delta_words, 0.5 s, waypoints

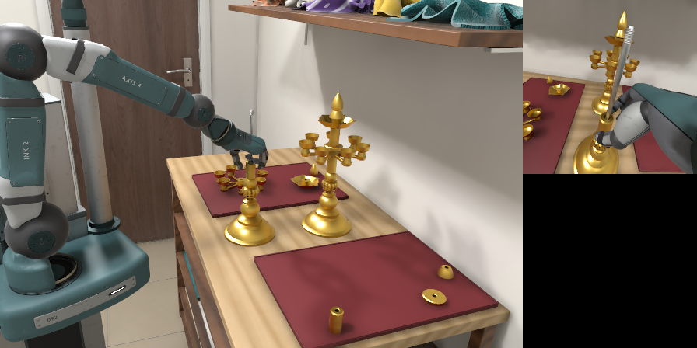R -18 413 1045, 2 87 50, 100 -1 -2, 22, tips 14 21 124, 15 73 125, 6 43 73. Base. Camera 619, 1 39 92, 100 -3 0

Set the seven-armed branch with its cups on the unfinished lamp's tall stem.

R left 18 down 4 near 27 cw 1t500499500i500500500m500500500 B500500500
